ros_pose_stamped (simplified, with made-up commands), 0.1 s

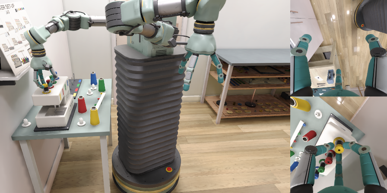R 609 -7 257, 0 0 -100, 96 -27 0, 27, tips 0 -22 146, 19 10 146, -17 11 146. L 163 587 442, 0 0 -100, 0 -100 0, 142, tips 0 82 147, 71 -41 147, -71 -41 147. Base. Camera 615 1070 698, -42 -78 -46, -89 46 3
right_pose: {position: {x: 0.6090, y: -0.0071, z: 0.2566}, orientation: {x: 0.798, y: 0.602, z: -0.001, w: 0.000}}
right_gripper: {position: 0.0267}
right_thumb: {thumb_x: 0.0000, thumb_y: -0.0216, thumb_z: 0.1457}
right_index: {index_x: 0.0194, index_y: 0.0102, index_z: 0.1463}
right_middle: {middle_x: -0.0173, middle_y: 0.0110, middle_z: 0.1462}
left_pose: {position: {x: 0.1627, y: 0.5874, z: 0.4424}, orientation: {x: 1.000, y: 0.000, z: -0.001, w: 0.001}}
left_gripper: {position: 0.1421}
left_thumb: {thumb_x: 0.0000, thumb_y: 0.0820, thumb_z: 0.1466}
left_index: {index_x: 0.0711, index_y: -0.0411, index_z: 0.1465}
left_middle: {middle_x: -0.0711, middle_y: -0.0410, middle_z: 0.1465}
base: {forward: 0.0000, left: 0.0000, turn_left: 0.000}

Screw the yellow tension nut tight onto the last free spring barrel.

right_pose: {position: {x: 0.6091, y: -0.0071, z: 0.2561}, orientation: {x: 0.569, y: 0.822, z: -0.001, w: 0.000}}
right_gripper: {position: 0.0287}
right_thumb: {thumb_x: 0.0000, thumb_y: -0.0218, thumb_z: 0.1463}
right_index: {index_x: 0.0204, index_y: 0.0112, index_z: 0.1463}
right_middle: {middle_x: -0.0193, middle_y: 0.0120, middle_z: 0.1462}
left_pose: {position: {x: 0.1626, y: 0.5873, z: 0.4426}, orientation: {x: 1.000, y: 0.000, z: -0.002, w: 0.000}}
base: {forward: 0.0001, left: 0.0000, turn_left: 0.000}
